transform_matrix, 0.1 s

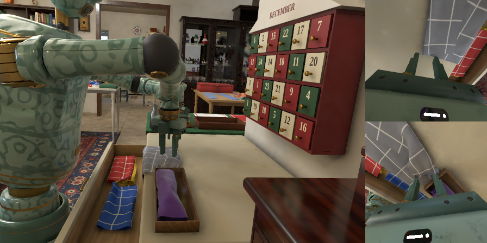R 482 -28 820, 4 3 -100, 84 -55 1, 35. L 524 223 805, 0 -1 -100, -100 1 0, 36. Base. Camera 414 -885 1118, 12 97 -21, 99 -11 6
right matrix: 0.549 0.835 0.036 0.482 0.835 -0.550 0.033 -0.028 0.048 0.012 -0.999 0.820; gripper: 0.035
left matrix: -0.011 -1.000 0.001 0.524 -1.000 0.011 -0.009 0.223 0.009 -0.001 -1.000 0.805; gripper: 0.036
base: 0.000 0.000 0.000

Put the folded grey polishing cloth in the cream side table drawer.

right matrix: 0.443 0.896 0.031 0.487 0.896 -0.444 0.029 -0.028 0.039 0.015 -0.999 0.817
left matrix: -0.010 -1.000 0.003 0.524 -1.000 0.010 -0.009 0.222 0.009 -0.003 -1.000 0.805
